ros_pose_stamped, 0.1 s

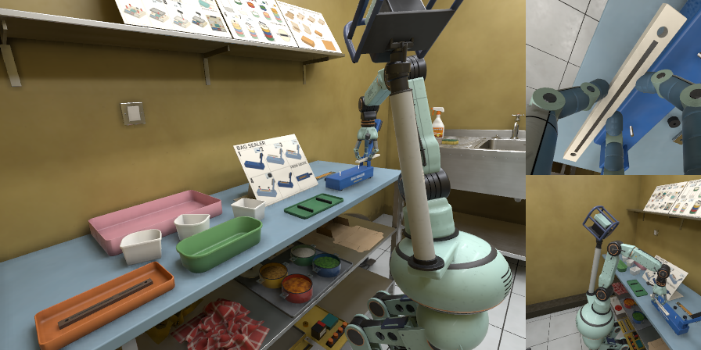R 283 -246 150, 1 0 -100, 100 -5 1, 32, tips 0 -13 147, 25 15 146, -25 16 146. Base. Camera -315 979 435, 71 -65 -25, -69 -73 -7
pose: {position: {x: 0.2835, y: -0.2461, z: 0.1498}, orientation: {x: 0.723, y: 0.691, z: 0.003, w: 0.002}}
gripper: {position: 0.0318}
thumb: {thumb_x: 0.0000, thumb_y: -0.0130, thumb_z: 0.1465}
index: {index_x: 0.0248, index_y: 0.0155, index_z: 0.1463}
middle: {middle_x: -0.0250, middle_y: 0.0157, middle_z: 0.1464}
base: {forward: 0.0000, left: 0.0000, turn_left: 0.000}

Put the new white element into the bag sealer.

pose: {position: {x: 0.2863, y: -0.2466, z: 0.1498}, orientation: {x: 0.723, y: 0.690, z: 0.002, w: 0.002}}
gripper: {position: 0.0170}
thumb: {thumb_x: 0.0000, thumb_y: 0.0025, thumb_z: 0.1391}
index: {index_x: 0.0229, index_y: 0.0039, index_z: 0.1438}
middle: {middle_x: -0.0257, middle_y: 0.0059, middle_z: 0.1450}
base: {forward: 0.0000, left: 0.0002, turn_left: 0.000}
